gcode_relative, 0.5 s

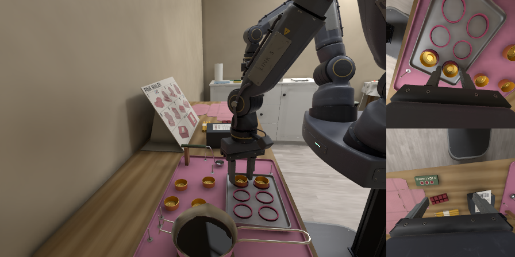R 379 -234 216, 0 0 -100, 0 100 0, 110. L 428 214 31, 1 0 -100, 90 44 1, 45. Base. Camera 455 705 361, 20 -92 -35, -98 -20 -5

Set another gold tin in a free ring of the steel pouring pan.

T1 G91 G1 X0.1 Y-0.2 Z-0.1
T2 G91 G1 X67.9 Y9.3 Z18.4 A0.0 B0.0 C0.0 S49.8
